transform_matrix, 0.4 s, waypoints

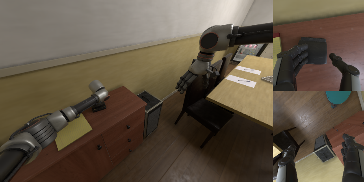R 506 -384 354, 0 0 -100, 0 100 0, 126, tips 0 -75 145, 23 74 147, 0 74 147, -23 74 147. L 808 173 91, 48 14 -87, 27 -96 -1, 60, tips 0 40 145, 23 -38 147, 0 -38 147, -23 -37 148. Base. Camera 134 -17 647, 79 -14 -59, -18 -98 0
right matrix: -1.000 0.000 0.003 0.506 0.000 1.000 0.000 -0.384 -0.003 0.000 -1.000 0.354; gripper: 0.126; thumb: 0.000 -0.075 0.145; index: 0.023 0.074 0.147; middle: 0.000 0.074 0.147; ring: -0.023 0.074 0.147
left matrix: 0.838 0.265 0.477 0.808 0.224 -0.964 0.143 0.173 0.498 -0.014 -0.867 0.091; gripper: 0.060; thumb: 0.000 0.040 0.145; index: 0.023 -0.038 0.147; middle: 0.000 -0.038 0.147; ring: -0.023 -0.037 0.148
base: 0.000 0.000 0.000

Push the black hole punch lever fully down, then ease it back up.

right matrix: -1.000 0.000 0.001 0.508 0.000 1.000 0.000 -0.384 -0.001 0.000 -1.000 0.354
left matrix: 0.836 0.264 0.482 0.811 0.229 -0.964 0.131 0.174 0.499 0.001 -0.866 0.095; ring: -0.023 -0.040 0.148
